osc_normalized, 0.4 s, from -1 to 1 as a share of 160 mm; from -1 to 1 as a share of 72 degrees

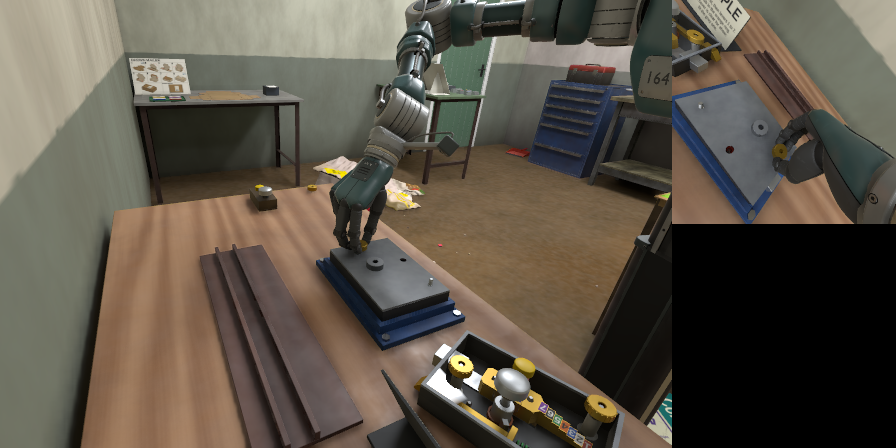R 523 -69 61, 0 0 -100, 79 61 0, 16, tips 15 31 124, 24 63 125, 5 61 124, -11 43 56, -22 42 51. Base. Camera 667 450 361, -17 -88 -45, -98 17 4

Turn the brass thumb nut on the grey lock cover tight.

[-0.002, 0.000, 0.001, -0.004, 0.002, -0.604, 0.98, -0.001, -0.040, 0.016, 0.002, 0.027, 0.009, 0.002, 0.019, 0.014, 0.000, 0.000, 0.000, 0.000, 0.000, 0.000, 0.000, 0.000, 0.000]
